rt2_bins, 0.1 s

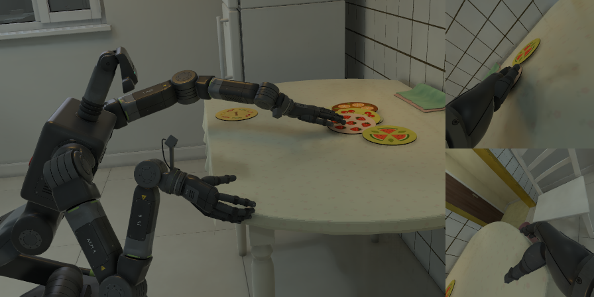R 577 -338 801, 92 32 -23, 27 -93 -23, 96, tips 15 -12 123, 21 106 124, 4 106 125, -13 107 122, -28 104 102. L 878 141 749, 34 9 -94, -94 13 -33, 23, tips 56 -104 74, 26 -143 98, 5 -142 112, -16 -142 101, -40 -123 85. Camera 503 -1452 1333, 3 94 -35, 100 -6 -8

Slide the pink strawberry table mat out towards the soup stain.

0 128 128 128 128 128 128 0 128 128 128 128 128 128 128 128 128 128 128 128 128 128 128 136 142 130 123 120 134 180 128 128 128 128 128 128 128 127 126 128 127 127 128 128 128
